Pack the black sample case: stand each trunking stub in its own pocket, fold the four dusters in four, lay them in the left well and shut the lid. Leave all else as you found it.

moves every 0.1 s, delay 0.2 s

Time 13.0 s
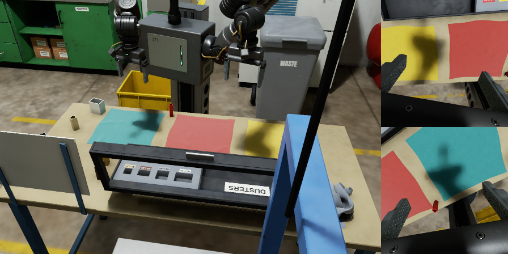C536 R441657538500600500410500543110e419572605 L545639497500600500410500544110e571575555

hold
R500499500 L500498500
R500495500e500495500 L500495500e500495500
R500490500e500490500 L500490500e501490500
R499485501e499484500 L500485501e501485500
R500481501e499481500 L500481501e500481500
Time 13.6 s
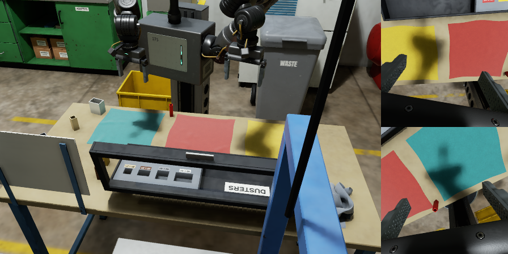C536 R441655538500600500410500543110e419570605 L545637497500600500410500544110e570573555

R500477500e500478501 L500477501e499478500
R500473500e501477502 L500473500e496476501
R499474500e501477502 L499473500e496476501
R500477501e500478501 L499477500e498478500
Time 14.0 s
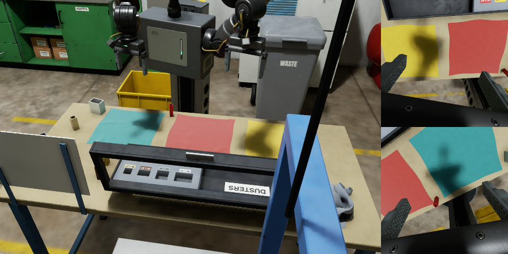C536 R441644538500600500410500543110e419561605 L545626497500600500410500544110e570564555

R500479500e500479500 L500479500e500479500
R500479500e500479500 L500479500e500479500
R500479500e500479500 L500479500e501479500
R500479500e500479500 L500479500e500479500
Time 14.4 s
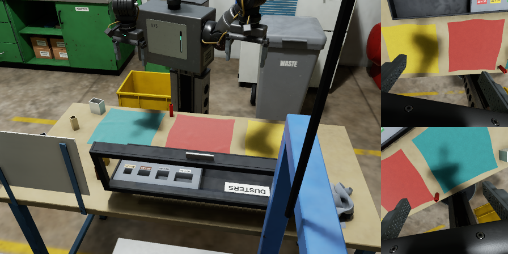C536 R441636538500600500410500543110e419552605 L545618497500600500410500544110e569555556

R500479500e500479500 L500479501e501479500
R499478501e500478500 L500478501e500478500
R499479501e499478500 L500479500e501479500
R500478500e500478500 L500478500e500478500
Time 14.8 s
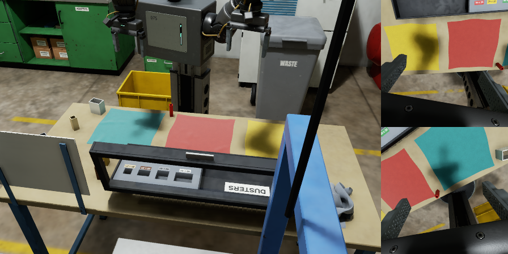C536 R441627538500600500410500543110e419543605 L545609497500600500410500544110e569546556

R500479500e500479499 L500479500e501479500
R500479500e500479500 L500478500e500479500
R500478500e500479500 L500478500e499479500
R500479500e500479500 L499479500e500479500
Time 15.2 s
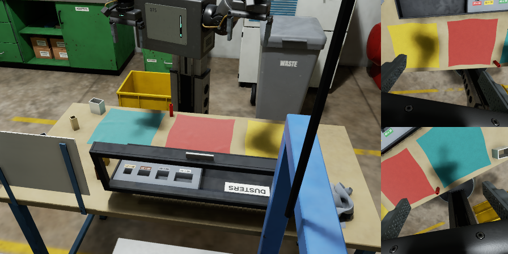C536 R441618538500600500410500543110e419535605 L546600497500600500410500544110e569537555

R500480501e500479500 L499480501e501479500
R500480501e500479500 L500480501e501479500
R500478500e500478500 L500478500e500478500
R500477500e500478500 L500477500e500478500
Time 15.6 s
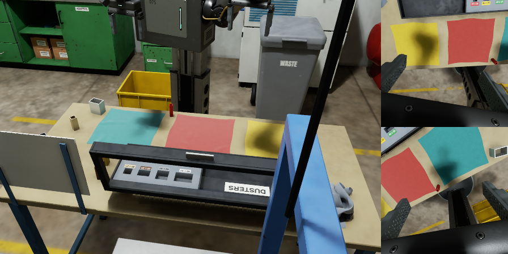C536 R441609538500600500410500543110e419526605 L545591497500600500410500544110e569529556

R500478500e500478500 L500478500e500478500
R499478500e500478500 L500478500e500478500
R499480500e500479499 L500480500e501479500
R500483500e499480498 L500483501e503481499
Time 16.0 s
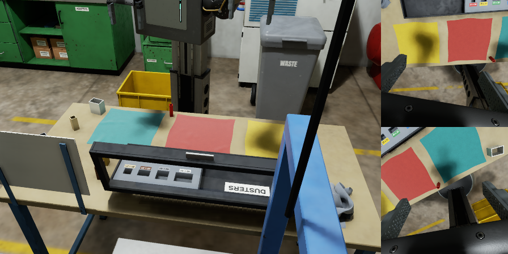C536 R441600538500600500410500543110e419517605 L545582497500600500410500544110e569519556

R500487500e499483498 L500487501e505484498
R500492500e499489499 L500492500e503490499
Le500496499
hold
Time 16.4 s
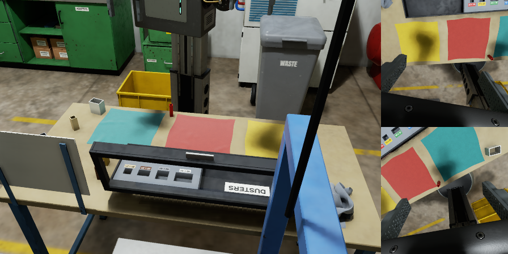C536 R441595538500600500410500543110e419510604 L546576497500600500410500544110e571513555

hold
hold
R500499501
hold
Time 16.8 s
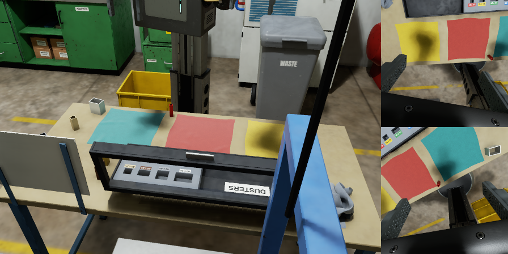C536 R441595538500600500410500543110e419510604 L545576497500600500410500544110e571513555

R500496501e500496500 L500496501e500496500
R500489500e500490500 L500489500e500490500
R500483500e500483500 L500482500e500483500
R500481501e500481500 L499481500e500481500
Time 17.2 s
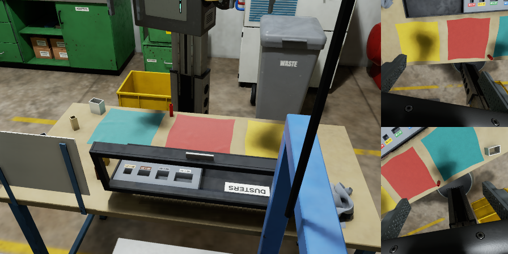C536 R441593538500600500410500543110e419508605 L546574497500600500410500544110e571511555

R499486501e500485500 L499485501e500485500
hold
hold
hold
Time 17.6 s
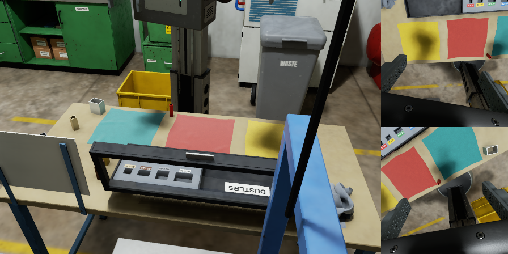C536 R441587538500600500410500543110e419502605 L545569497500600500410500544110e571505555

hold
R500499500
L500499501
hold
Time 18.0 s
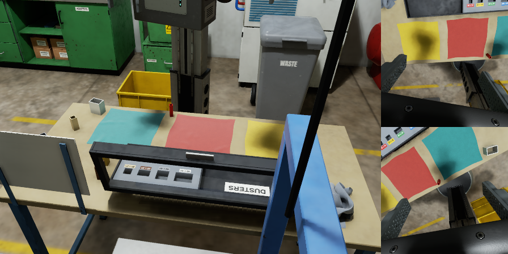C536 R441587538500600500410500543110e419502605 L545569497500600500410500544110e570505555

L499501500500502500500
L496504499501505501500
L494507498502508501500
L492510497502511502500
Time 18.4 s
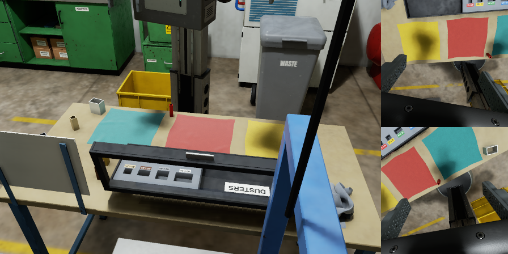C536 R441587538500600500410500543110e419502605 L545569497499600500411499546110e570506555

L490512497503515502500
L488515498503518503500
L486517498503520504500
L484520499504523505500
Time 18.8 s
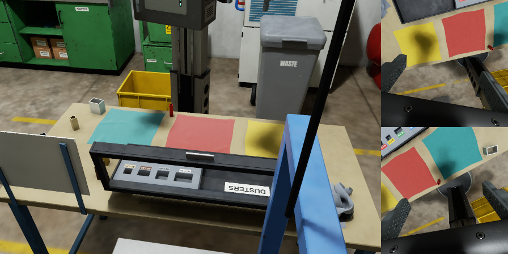C536 R441587538500600500410500543110e419502605 L541574495497600504423495563110e569507551

L483523499505526506500e498512482
L482526499505529507500e499514480
L480529500505531509500e500516480
L481531501504533510500e502517481
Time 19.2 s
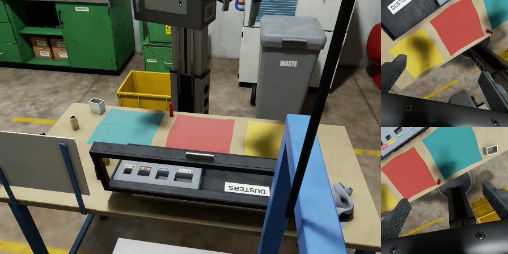C536 R441587538500600500410500543110e419502605 L533585495491599515457483589110e569512544

L481535503503536513500
L484541504502537515500
L490550502499538518500
L500559497493532519500
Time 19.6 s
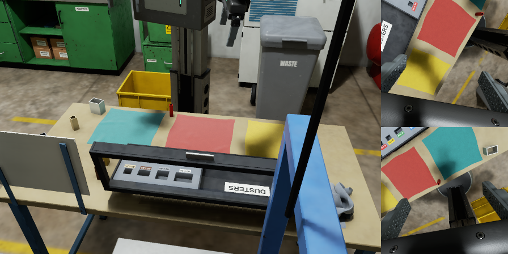C536 R441587538500600500410500543110e419502605 L526599496485596524503476597110e570520536

L512560491487517517500e546539496
L519555486484500514500e552538507
L520548485483488512500e554538514
L517542486483480511500e552541518
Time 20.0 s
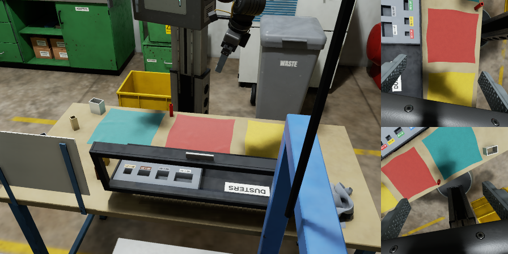C536 R441587538500600500410500543110e419502605 L529623492469594516534495594110e586535533

L510537487485475512500e549543521
L503533489487471514500e545548522
L496529491489469517500e540552522
L491525495491468519500e535557522
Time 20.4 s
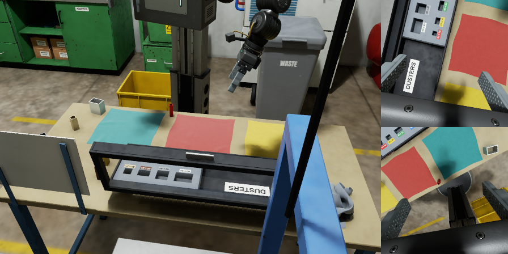C536 R441587538500600500410500543110e419502605 L534639487453587484502519598110e605552541

L487521499493467522500e529562522
L483515502495466524500e522565521
L479511506498466525500
L478509510499468525500e507574519
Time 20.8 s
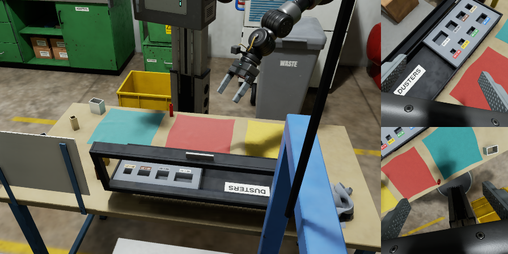C536 R442587538500600500410500543110e419502605 L529648486445568452452522585110e617577550

L480511513500471521500e500573518
L483515515500476515500e492572517
L485520517499482507500e486572518
L487527521500488499500e481570521
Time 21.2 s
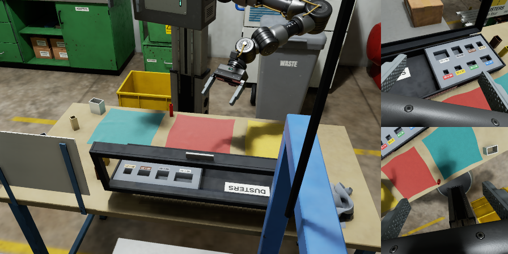C536 R441587538500600500410500543110e419502605 L521653491452552429418503557110e618607557

L488532524501493492500e477566523
L488535526502498487500e474561525
L487535528504502485500e472554525
L485534530506505484500e471548525
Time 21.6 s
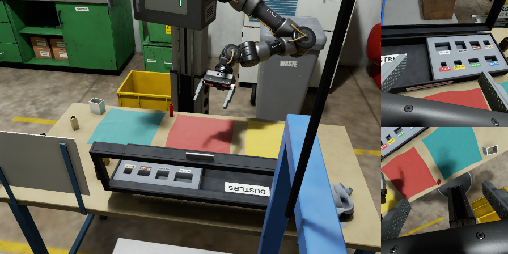C536 R441587538500600500410500543110e419502605 L515667502466558426413511548110e609634566

L483533533507507485500e469543525
L481531536508509486500e468539524
L479529538509511487500e467535524
L477525539510512489500e467532524
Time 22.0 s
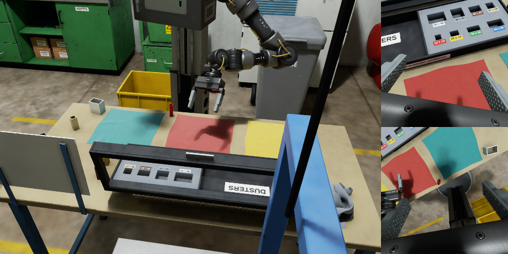C536 R441587538500600500410500543110e419502605 L508681516472572436422522559110e596652576

L476522541511513490500e466528523
L475518541511514492500e466525522
L474515541510516494500e467522521
L474512540510516495500e469519520
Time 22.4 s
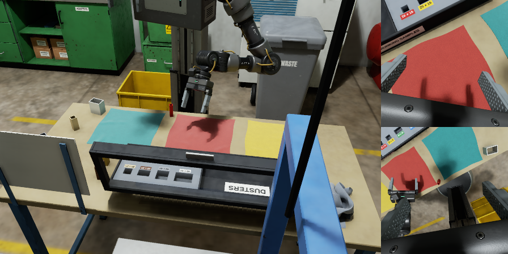C536 R441587538500600500410500543110e419502605 L499689530472583451436522574110e582664585

L474508539509516497500e470516519
L475505537509515498500e471513518
L476503535508515499500e473511516
L478501532507514500500e475509515
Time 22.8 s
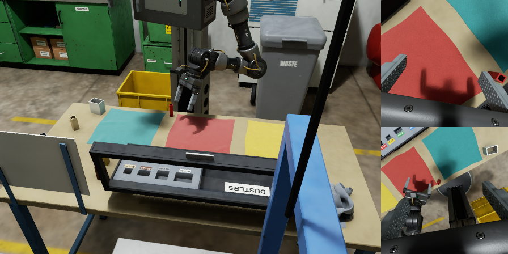C536 R441587538500600500410500543110e419502605 L487693548466590472458512590110e570671593

L480500529506513501500
L482499526506512501500
L484498523505510501500
L487497518503508501500
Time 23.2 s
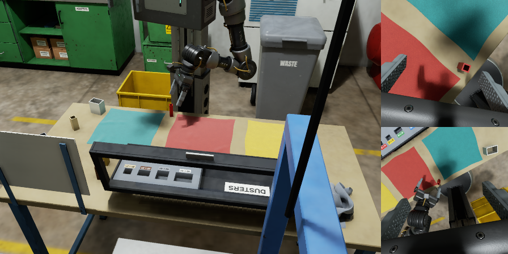C536 R441587538500600500410500543110e419502605 L479693559462591485474505596110e560674599

L490497514502507502500
L493497510502505502500
L495498508502503501500
hold
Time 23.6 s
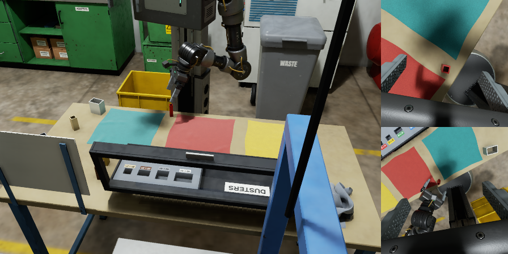C536 R441587538500600500410500543110e419502605 L475692565458591492484501599110e556675602

hold
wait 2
R500500501
R501502502501500499500
R502505503502500499500
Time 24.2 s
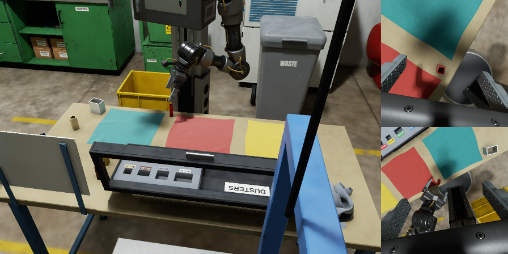C536 R441587538500600500410500543110e419502605 L474691566458591494485500599110e555675602

R503507503504500498500
R504509504505500497500
R505511506505500496500
R506514509506500496500e488509488
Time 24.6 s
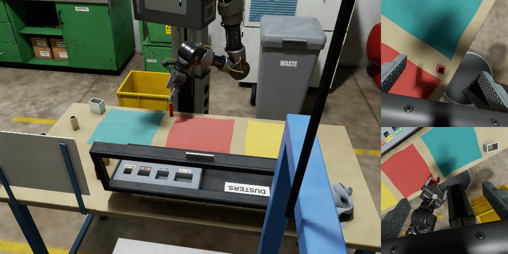C536 R442589539502600504410500543110e417504602 L474691566458591494485500599110e555675602

R507515510508500495500e487512485
R508516511509500495500e486514483
R509517512510499494500
R510519514511499493500
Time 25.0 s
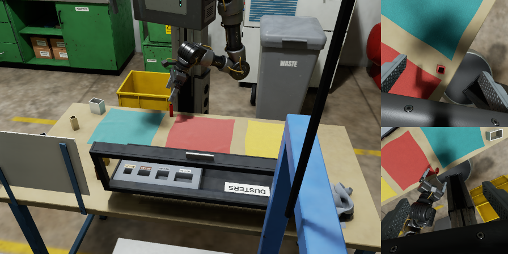C536 R445595543508599514410502543110e412508597 L474691566458591494485500599110e555675602

R511519517513500493500
R511518519513500492500e481523480
R512518520514500491500e478527479
R512517521515500491500e478530478
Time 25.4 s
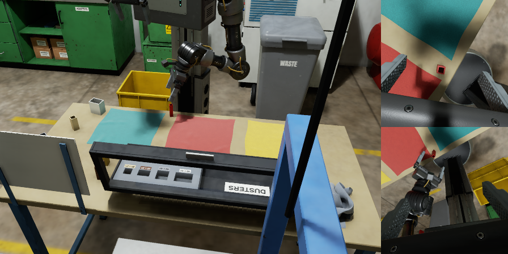C536 R449603549517594530410503543110e405516589 L474691566458591494485500599110e555675602

R512516522516500491500e479533478
R512515523517499490500e478536479
R512513524518499489500e478539480
R512510525518500489500e478541482
